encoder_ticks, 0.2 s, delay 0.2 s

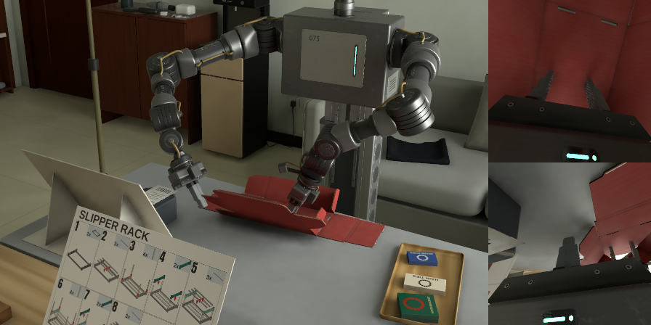R joints 71 44 -95 84 -42 12 52, 572 -224 809, 13 58 -80, -98 22 0, 0. L joints 80 15 -117 100 -38 -11 -100, 448 9 778, 1 -41 -91, -100 -3 0, 60. Torso joints 739. Base. Camera 2063 701 1684, -82 -43 -39, -47 88 1
2857,2553,962,3007,1574,2185,2634,0,2962,2220,718,3191,1614,1921,913,60,739,0,0,2048

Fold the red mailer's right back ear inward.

2826,2513,976,3035,1587,2094,2690,0,2947,2214,714,3169,1623,1922,897,60,739,0,0,2048
